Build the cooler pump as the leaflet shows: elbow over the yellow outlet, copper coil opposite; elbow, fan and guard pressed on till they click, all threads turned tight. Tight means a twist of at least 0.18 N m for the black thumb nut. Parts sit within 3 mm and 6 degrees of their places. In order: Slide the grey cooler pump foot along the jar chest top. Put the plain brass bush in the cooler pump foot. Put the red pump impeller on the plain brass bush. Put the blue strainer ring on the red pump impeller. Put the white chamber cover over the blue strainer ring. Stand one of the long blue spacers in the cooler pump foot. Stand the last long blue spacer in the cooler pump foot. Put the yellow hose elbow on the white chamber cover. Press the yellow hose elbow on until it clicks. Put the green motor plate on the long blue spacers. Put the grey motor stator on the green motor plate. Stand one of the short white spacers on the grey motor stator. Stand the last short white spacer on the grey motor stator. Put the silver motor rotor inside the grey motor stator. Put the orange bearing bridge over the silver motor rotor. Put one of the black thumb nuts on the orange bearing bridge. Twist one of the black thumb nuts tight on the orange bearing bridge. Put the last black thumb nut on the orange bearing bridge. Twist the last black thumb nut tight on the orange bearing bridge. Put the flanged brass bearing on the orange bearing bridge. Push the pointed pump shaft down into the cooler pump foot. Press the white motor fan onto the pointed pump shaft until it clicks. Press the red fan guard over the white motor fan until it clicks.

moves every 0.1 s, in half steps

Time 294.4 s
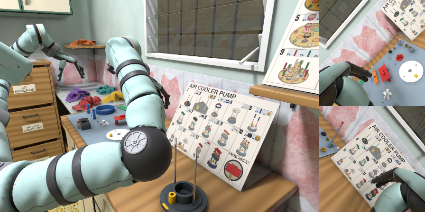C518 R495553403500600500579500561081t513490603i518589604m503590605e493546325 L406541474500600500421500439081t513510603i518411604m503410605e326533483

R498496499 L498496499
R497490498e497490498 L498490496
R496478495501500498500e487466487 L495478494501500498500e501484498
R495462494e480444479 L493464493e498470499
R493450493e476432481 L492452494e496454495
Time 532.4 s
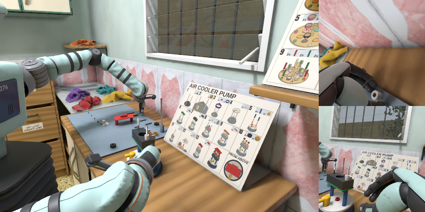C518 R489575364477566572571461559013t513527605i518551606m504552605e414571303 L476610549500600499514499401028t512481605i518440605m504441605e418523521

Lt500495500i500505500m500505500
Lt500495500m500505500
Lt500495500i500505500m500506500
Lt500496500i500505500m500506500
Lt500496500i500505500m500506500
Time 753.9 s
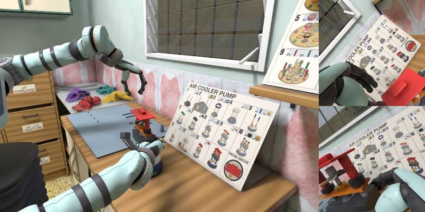C518 R490584404462526589592500539046t513512604i519571606m504571606e425579314 L479543422506600500407505463027t513480604i518441605m504441605e419511476

Rt500489500i499510499m500510499 L428478567
Rt500489500 L429482565
Rt500493500i499505499m500504499 L439486555
R499496497i500499500m500499500 L452488544
R506492481i500497500m500497500 L472492525
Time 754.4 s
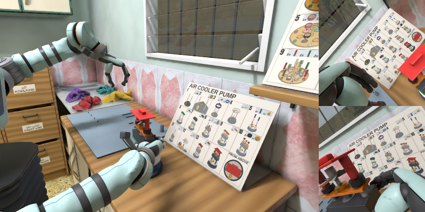C518 R490583404462526589592500539065t513501604i518578605m504579605e425579314 L463540436506600500407506463027t513480604i518441605m504441605e409506495

R516486459
R525480436
R530474423t500501500
R532472419 L496498500
R531472421
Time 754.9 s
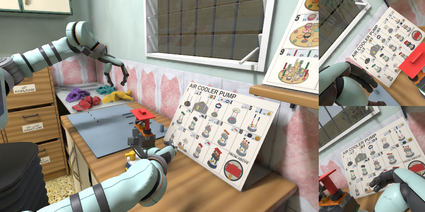C518 R499578384462526589592500539062t513502604i518577605m504577605e426574309 L463540436505600500407505463027t513480604i518441605m504441605e408505496

R526476434
R520482449
R511488472
hold
R497496501
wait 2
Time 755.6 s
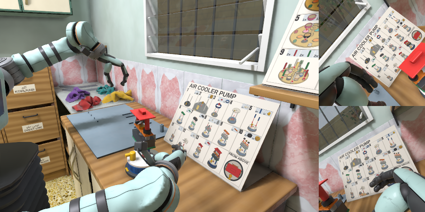C518 R503575375462526589592500539062t513502604i518577605m504577605e427571308 L463540436505600500407505463027t513480604i518441605m504441605e408505496

hold
R496496503
R497496505
hold
hold
hold
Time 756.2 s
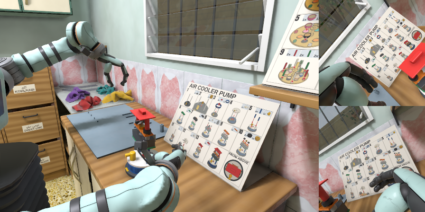C518 R503575375462526589592500539062t513502604i518577605m504577605e427571308 L463540436505600500407505463027t513480604i518441605m504441605e408505496

hold
hold
hold
hold
hold
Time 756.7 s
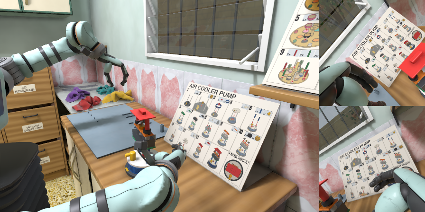C518 R503575375462526589592500539062t513502604i518577605m504577605e427571308 L463540436505600500407505463027t513480604i518441605m504441605e408505496

done
